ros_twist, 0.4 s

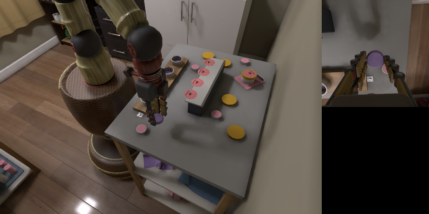R 381 -330 80, 1 -1 -100, -38 -92 0, 41. Base. Camera 476 -729 601, -12 64 -76, 99 10 -7

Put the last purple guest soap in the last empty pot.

twist: {linear: {x: -0.034, y: 0.184, z: 0.026}, angular: {x: 0.00, y: 0.00, z: 0.00}}
gripper: {position: 0.036}
cmd_vel: {linear: {x: 0.000, y: 0.000}, angular: {z: 0.000}}
